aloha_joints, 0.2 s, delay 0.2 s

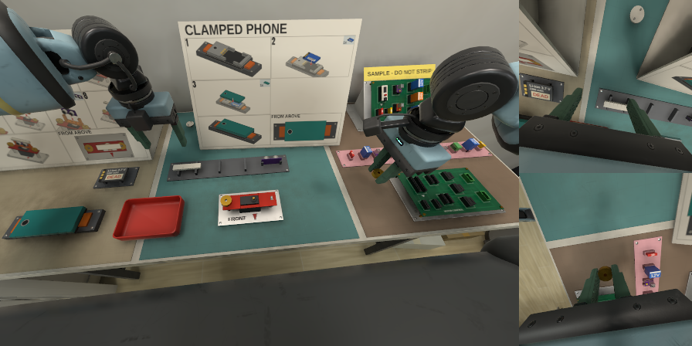R joints 135 68 -99 128 95 -89 -34, 412 -301 70, 1 0 -100, 100 6 1, 22. L joints 136 38 -103 94 -80 84 -126, 552 199 77, -1 0 -100, -1 -100 0, 80. Torso joints 323. Base. Camera 211 -7 410, 56 -6 -83, -10 -99 0
[2.369, 0.660, -1.802, 1.648, -1.391, 1.470, -2.191, 0.73, 2.354, 1.188, -1.733, 2.227, 1.653, -1.546, -0.600, 0.20, 0.323, 0.000, 0.000, 0.000]

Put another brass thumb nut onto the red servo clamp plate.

[2.363, 0.659, -1.805, 1.649, -1.395, 1.465, -2.190, 0.73, 2.369, 1.006, -1.684, 2.249, 1.719, -1.557, -1.144, 0.00, 0.326, 0.000, 0.000, 0.000]
